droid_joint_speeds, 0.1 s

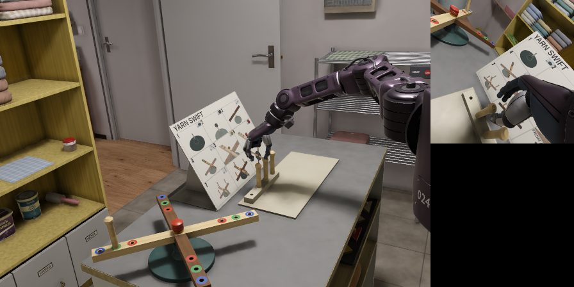R joints 84 113 -109 74 128 -36 -46, 237 -652 138, 1 0 -100, 97 -23 1, 31, tips 12 18 105, 20 61 106, 5 61 105, -8 33 55, -18 33 50. Torso joints 741. Base. Camera 532 480 666, -13 -92 -38, -98 17 -7

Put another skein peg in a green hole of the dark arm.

[-0.04, 0.00, 0.02, 0.06, -0.03, 0.04, 0.06, 0.62, 0.000, 0.000, 0.000, 0.000, 0.000, 0.000, 0.000, 0.000, 0.000, 0.000, 0.000, 0.000, 0.000, 0.000, 0.000, 0.000, 0.000, 0.000, 0.00]
